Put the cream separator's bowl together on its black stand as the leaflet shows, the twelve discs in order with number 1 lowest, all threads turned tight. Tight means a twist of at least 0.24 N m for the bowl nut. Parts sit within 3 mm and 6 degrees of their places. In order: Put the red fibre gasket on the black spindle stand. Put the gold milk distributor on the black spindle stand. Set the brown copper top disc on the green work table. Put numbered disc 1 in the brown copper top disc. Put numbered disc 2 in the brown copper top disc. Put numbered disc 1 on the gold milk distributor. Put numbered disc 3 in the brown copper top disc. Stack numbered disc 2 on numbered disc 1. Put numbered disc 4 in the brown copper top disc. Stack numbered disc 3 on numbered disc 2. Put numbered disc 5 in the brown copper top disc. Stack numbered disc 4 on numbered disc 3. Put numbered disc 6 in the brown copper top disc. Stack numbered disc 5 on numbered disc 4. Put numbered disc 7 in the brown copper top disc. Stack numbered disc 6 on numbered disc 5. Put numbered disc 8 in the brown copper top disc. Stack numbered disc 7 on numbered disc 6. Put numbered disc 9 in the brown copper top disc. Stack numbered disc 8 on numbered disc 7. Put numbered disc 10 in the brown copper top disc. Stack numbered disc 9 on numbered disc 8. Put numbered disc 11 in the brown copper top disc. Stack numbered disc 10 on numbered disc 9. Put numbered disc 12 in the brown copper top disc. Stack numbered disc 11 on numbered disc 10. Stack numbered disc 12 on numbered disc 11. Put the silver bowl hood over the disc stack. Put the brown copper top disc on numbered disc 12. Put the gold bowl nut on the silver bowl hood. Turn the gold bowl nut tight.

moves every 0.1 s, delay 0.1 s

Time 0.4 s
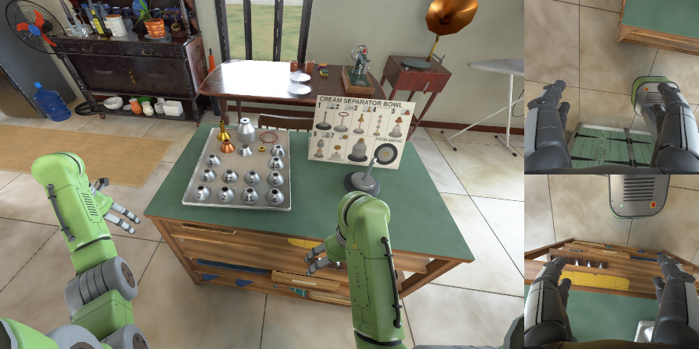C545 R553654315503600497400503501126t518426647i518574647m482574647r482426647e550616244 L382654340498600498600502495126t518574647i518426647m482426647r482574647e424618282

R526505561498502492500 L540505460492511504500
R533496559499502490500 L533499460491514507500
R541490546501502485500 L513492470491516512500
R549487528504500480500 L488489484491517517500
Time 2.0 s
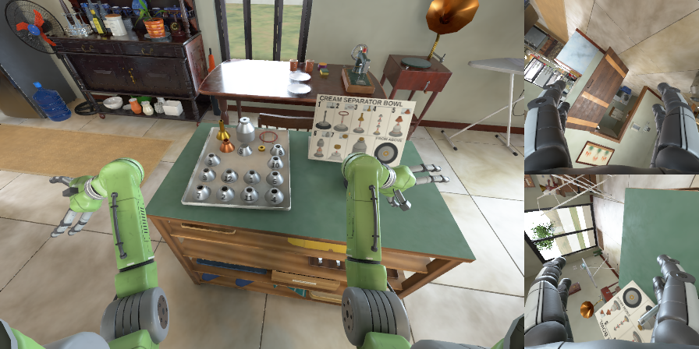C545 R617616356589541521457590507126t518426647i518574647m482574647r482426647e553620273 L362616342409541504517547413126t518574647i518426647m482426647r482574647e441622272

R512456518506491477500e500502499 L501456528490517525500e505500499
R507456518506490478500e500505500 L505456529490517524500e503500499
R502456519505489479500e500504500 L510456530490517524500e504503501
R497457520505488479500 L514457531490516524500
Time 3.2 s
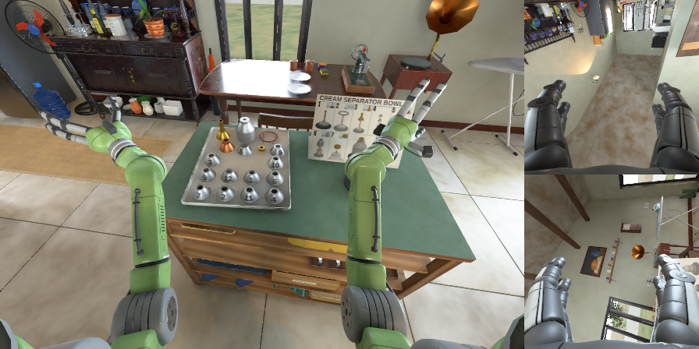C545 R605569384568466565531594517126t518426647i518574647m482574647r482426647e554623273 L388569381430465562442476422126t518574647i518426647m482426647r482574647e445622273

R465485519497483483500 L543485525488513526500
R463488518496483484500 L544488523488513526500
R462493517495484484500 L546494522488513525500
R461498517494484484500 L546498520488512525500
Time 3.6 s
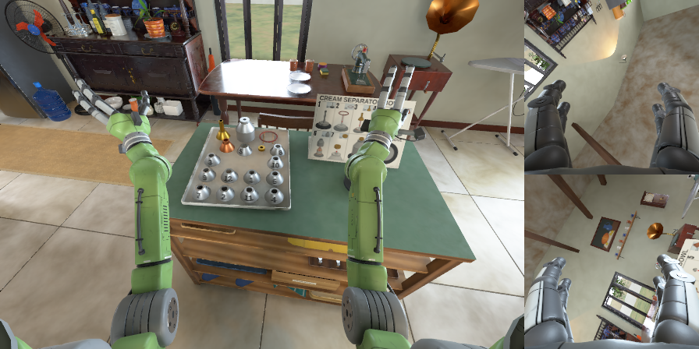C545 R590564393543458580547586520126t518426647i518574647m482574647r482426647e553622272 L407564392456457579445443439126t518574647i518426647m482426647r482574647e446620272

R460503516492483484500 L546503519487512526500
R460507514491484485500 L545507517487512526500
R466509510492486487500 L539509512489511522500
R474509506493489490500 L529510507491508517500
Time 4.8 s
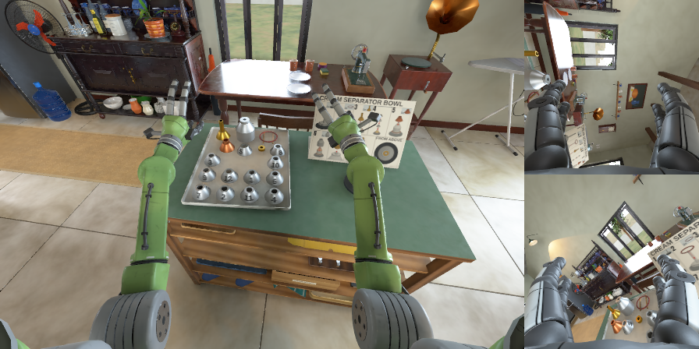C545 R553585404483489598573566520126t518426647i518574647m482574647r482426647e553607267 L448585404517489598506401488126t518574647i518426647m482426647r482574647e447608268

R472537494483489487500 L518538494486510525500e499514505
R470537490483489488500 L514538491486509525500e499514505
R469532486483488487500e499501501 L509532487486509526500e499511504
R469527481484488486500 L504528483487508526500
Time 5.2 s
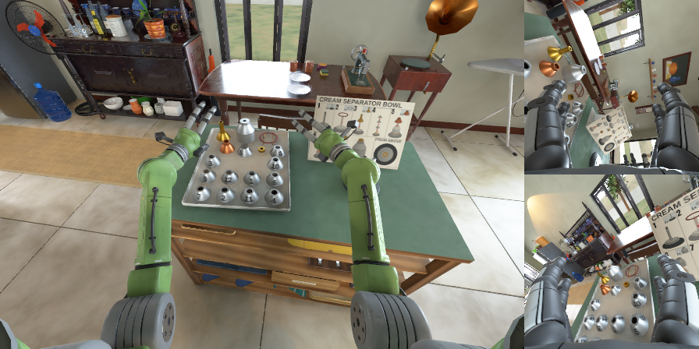C545 R539604400467520592582554517126t518426647i518574647m482574647r482426647e552607266 L454603400529520594545411505126t518574647i518426647m482426647r482574647e447615268

R470523477485489485500 L499522480488508527500
R470518472486490484500 L495518476489508527500e499500498
R473513469487491484500 L489513473489507527500e499503498
R476509467489492483500e497500498 L482509470489505528500e499503497
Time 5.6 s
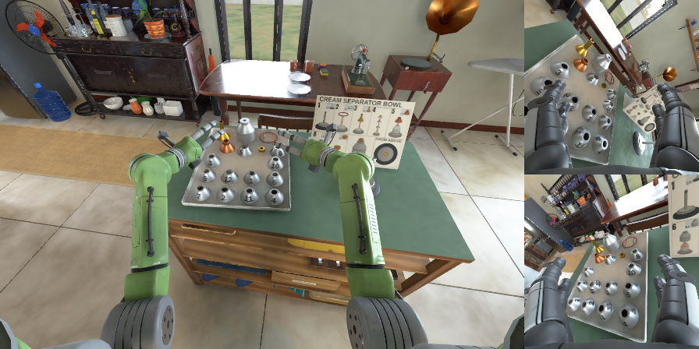C545 R528611390463542583589541519126t518426647i518574647m482574647r482426647e550609264 L452611391526542587572432511126t518574647i518426647m482426647r482574647e447616267

R480504465490493482500e497501498 L477504468490504528500e499501496
R485501462490494482500e496504498 L472501465489502528500e499502496
R491496461492496482500 L467497462489501528500e499503497
R496493461493498481500 L462494458488499528500e499502497
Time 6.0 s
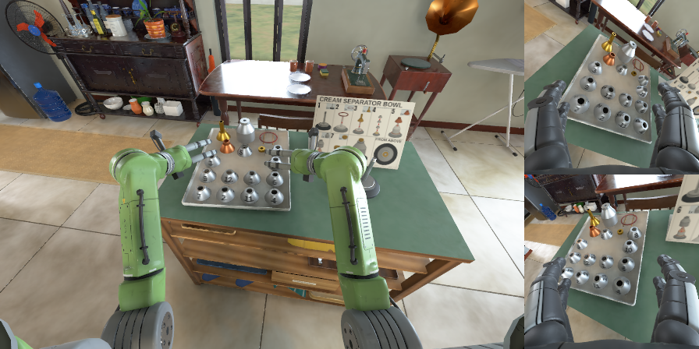C545 R522612373473562573596516522126t518426647i518574647m482574647r482426647e548611261 L438612375505562578595472515126t518574647i518426647m482426647r482574647e447616264

R501492463494499483500 L462493459488498525500e499502498
R504491470495500486500e498500497 L468492465490497520500e499499498
R505494480496501490500 L477494475493498514500
R503496491 L489497488496499507500
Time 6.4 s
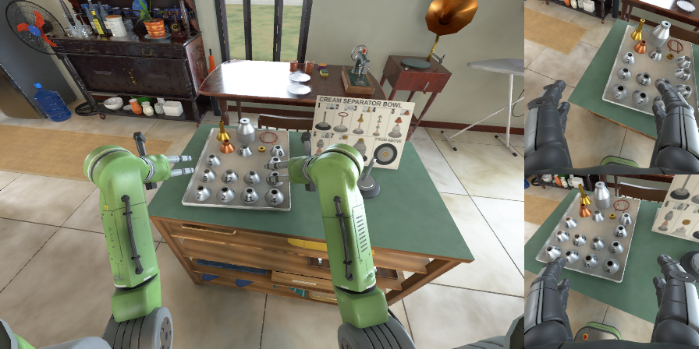C545 R524610363485570570598501521126t518426647i518574647m482574647r482426647e546612259 L426610363487570571598498520126t518574647i518426647m482426647r482574647e446617263

L497498497498499502500
Re495523518
L502499499
hold
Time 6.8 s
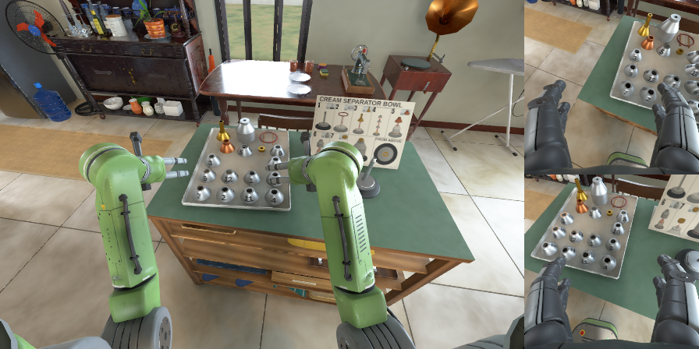C545 R524610363486571569598500520126t518426647i518574647m482574647r482426647e546611258 L425610362485571569598500521126t518574647i518426647m482426647r482574647e446617262

R500499497
R499499496
R499499497 L500499499
hold
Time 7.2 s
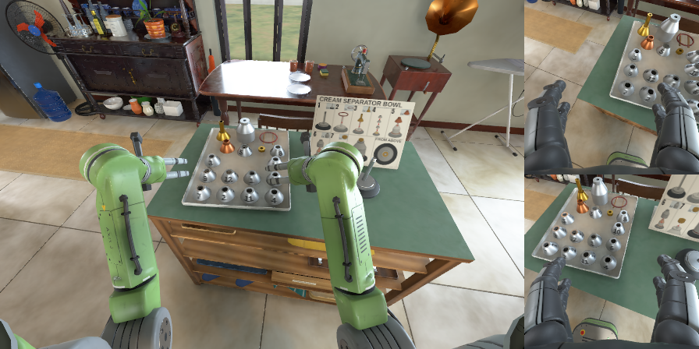C545 R524610362485571569598500520126t518426647i518574647m482574647r482426647e546612258 L425610362485571569598500521126t518574647i518426647m482426647r482574647e446617263

hold
hold
B504497495
B513492485
B524485473
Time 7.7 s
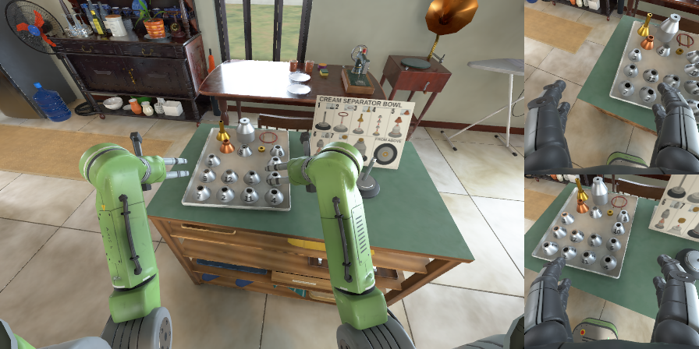C545 R524610362486571569598500520126t518426647i518574647m482574647r482426647e548612260 L426610363486571569598500521126t518574647i518426647m482426647r482574647e448617265

B535478461
B543472451
B550468443
B553465439
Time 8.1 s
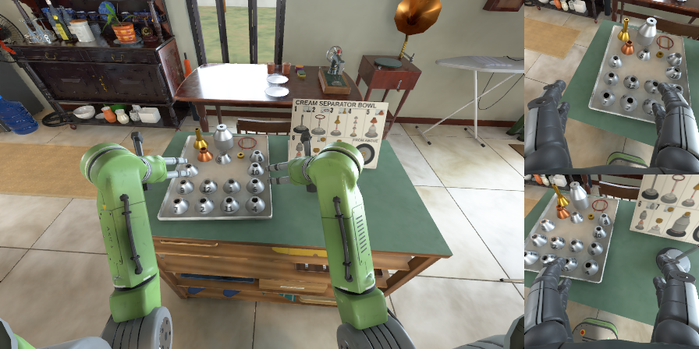C545 R525610363486571569598500520126t518426647i518574647m482574647r482426647e550612261 L426610363486571569598500521126t518574647i518426647m482426647r482574647e450617268

B555464437
B553464438
B550467441
B544471448
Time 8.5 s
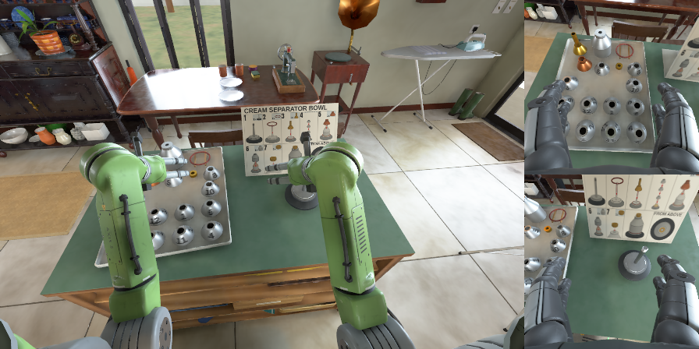C545 R524610362485571569598500521126t518426647i518574647m482574647r482426647e548611259 L425610362485571569598500521126t518574647i518426647m482426647r482574647e449617265

B537477457
B527483469
B516490482
hold
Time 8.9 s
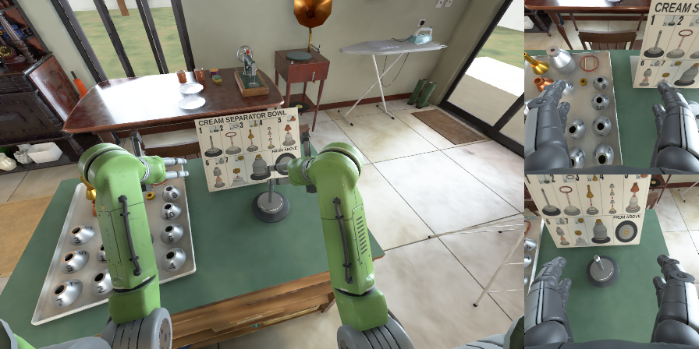C546 R523610361485571569598501521126t518426647i518574647m482574647r482426647e545611256 L425610361485571569598501521126t518574647i518426647m482426647r482574647e446617261

hold
hold
hold
hold
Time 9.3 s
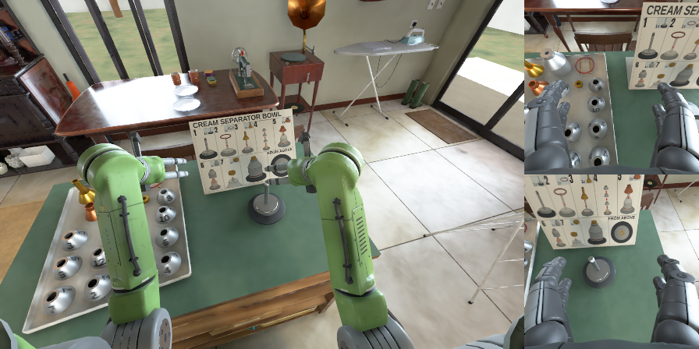C545 R524609362485571569598500521126t518426647i518574647m482574647r482426647e547612259 L425610362485571569598500521126t518574647i518426647m482426647r482574647e447617264

hold
hold
hold
hold
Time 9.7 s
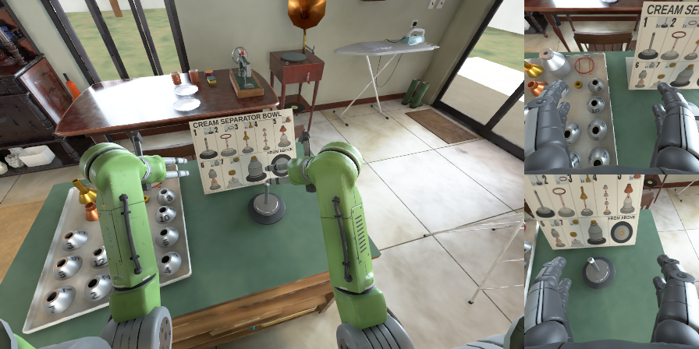C545 R524610362485571569598500521126t518426647i518574647m482574647r482426647e546611258 L425610362485571569598500521126t518574647i518426647m482426647r482574647e446617262

hold
hold
R501504500e500504501 L501504500e500504501
R501512500e500512501 L501512500e500512501
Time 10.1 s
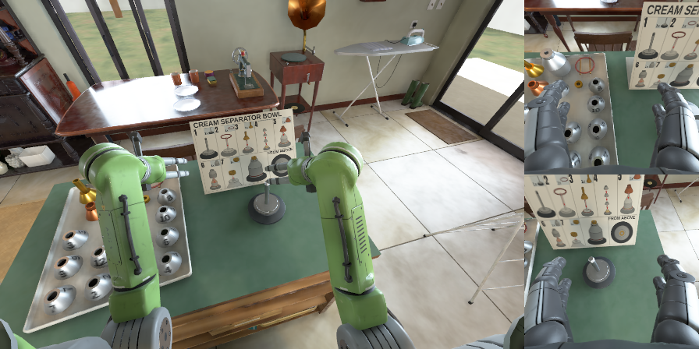C545 R524610362485571569598500521126t518426647i518574647m482574647r482426647e546612259 L425610362485571569598500521126t518574647i518426647m482426647r482574647e447617263

R501520499e500520500 L501520499e500520500
R500523499e500523500 L500523499e500523500
R500522499e500523500 L500522499e500523500
R500518498e500521501 L500518498e500520501
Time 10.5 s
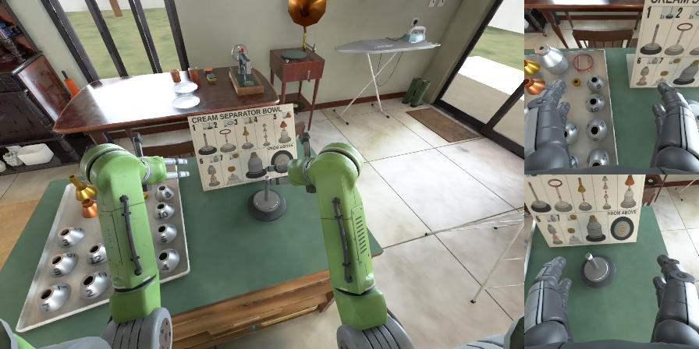C545 R524611362485571569598500521126t518426647i518574647m482574647r482426647e546612258 L425611362485571569598500521126t518574647i518426647m482426647r482574647e446617262

R500510498 L500510498e500512501
R500503499
hold
hold
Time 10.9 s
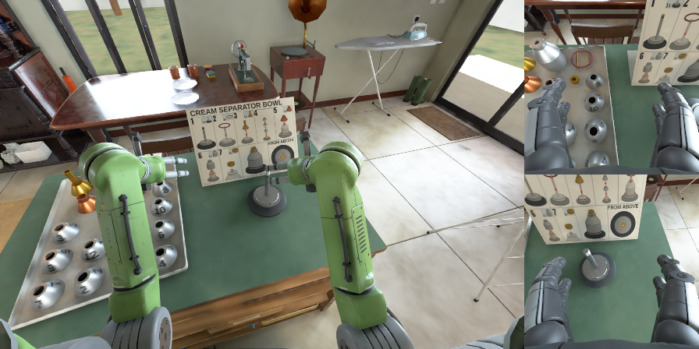C545 R524610362485571569598500521126t518426647i518574647m482574647r482426647e546612258 L425610362485571569598500521126t518574647i518426647m482426647r482574647e446617263

hold
R504500492500501500500 L495504505501498500500t500496500i500504500m500504500r500496500
R509501484e503510491 L489509512501495501500t500495500i500505500m500505500r500495500e499501503
R515502474500502500500 L481516520502491501500t500495500i500505500m500505500r500495500
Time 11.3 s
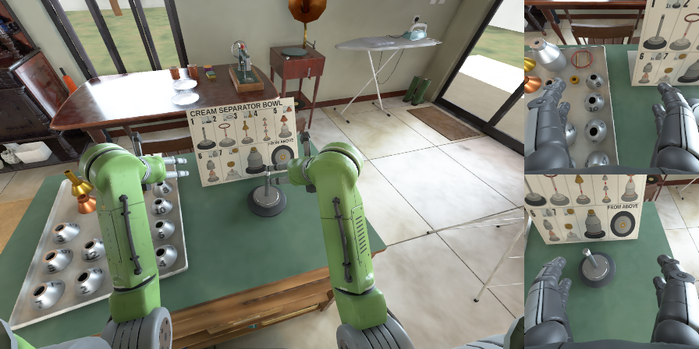C545 R525610360486571569598500520126t518426647i518574647m482574647r482426647e547613256 L424611364484570569597500522126t518572647i518429647m482429647r482571647e446617263

R519503466500503500500 L476521526502489502500t500496500i500504500m500504500r500496500
R521503461500504500500 L472524531503487502500t500499500i500501500m500501500r500499500
R520505463499504500500 L471526532504487502500t500496501i500509502m500509502r500491502
R515509473499503500500 L470526533504486502500t500500499i500501500m500501500r500499500
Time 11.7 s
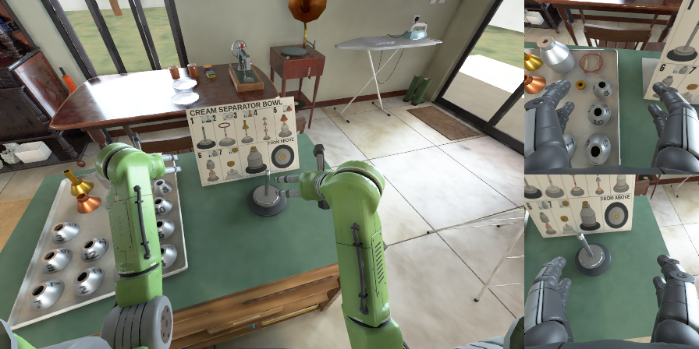C545 R532611347488570570599500516126t518426647i518574647m482574647r482426647e549616243 L413619375472568567593501538118t518567647i518433647m482433647r482567647e444618271

R509512485 L469526533504486503500t500497501i500505501m500505501r500495501
R504509494 L469527534504486503500t500491502i500513502m500513502r500487502
L470527534504486503500t500501500i500497499m500497499r500503499
L470526533504486503500t500503499i500494498m500494498r500506498
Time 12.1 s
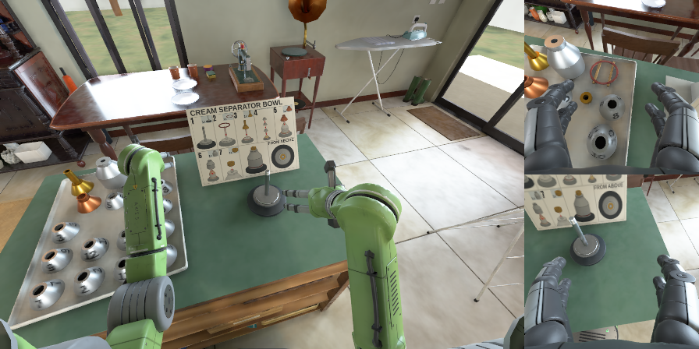C545 R535614341490571570599501514126t518426647i518574647m482574647r482426647e550618238 L399632391456564562582501557102t518561648i518443649m482443649r482557649e442619282

L470525533504487503500
L470525532504487502500
L471525532504486502500
L472525531504486503500
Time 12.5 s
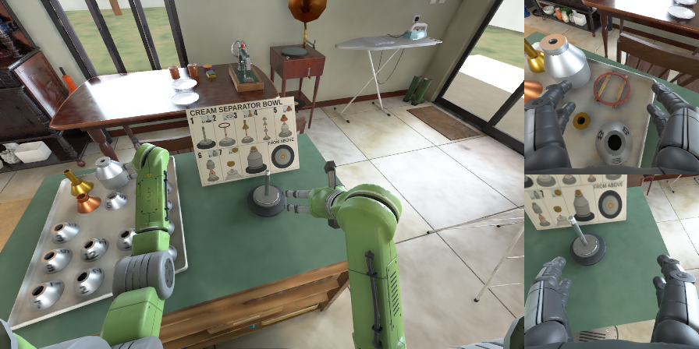C545 R535614341490571570599500514126t518426647i518574647m482574647r482426647e550617237 L387641403444561556571501570115t518566647i518434647m482434647r482566647e439615296

L476523529504487503500
L484520519
L492516509
L497510502
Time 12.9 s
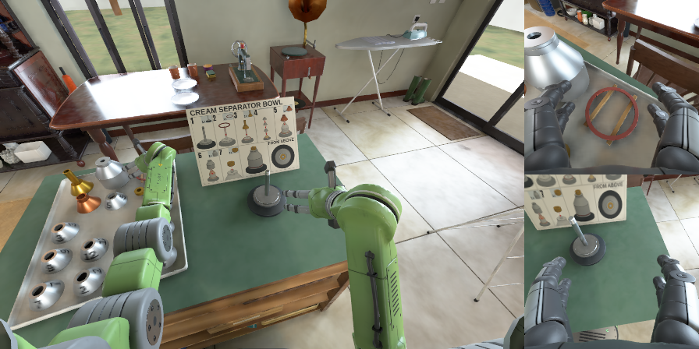C545 R535614341490571570599500514126t518426647i518574647m482574647r482426647e550617237 L378651413435558549561500580115t518566647i518434646m482434646r482566646e436608307

Re497523519
L500499498500500500500
Li500499500
hold
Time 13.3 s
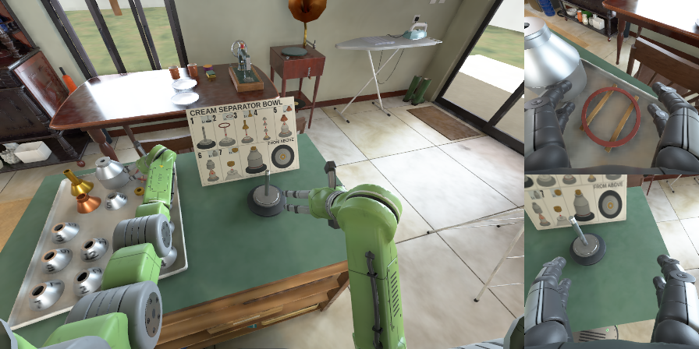C545 R535614341490571570599500514126t518426647i518574647m482574647r482426647e550617237 L378652414435557550561500580114t518566647i518435647m482434646r482566646e436608308

hold
Li500498500
hold
L500499499
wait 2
R501500500
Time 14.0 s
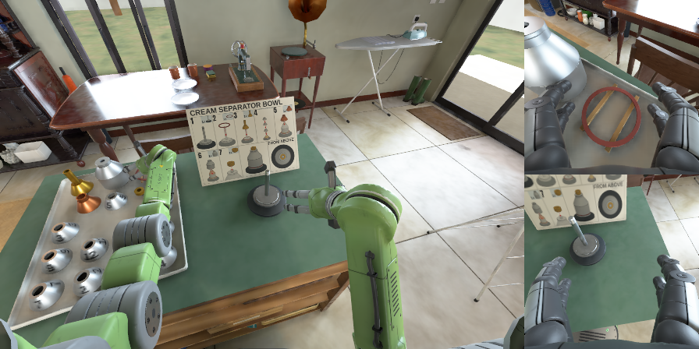C545 R535614341490571570599501514126t518426647i518574647m482574647r482426647e550617237 L378652414435557550561500580116t518566647i518434647m482434646r482566646e436608308

hold
hold
hold
L501503499
L502507498
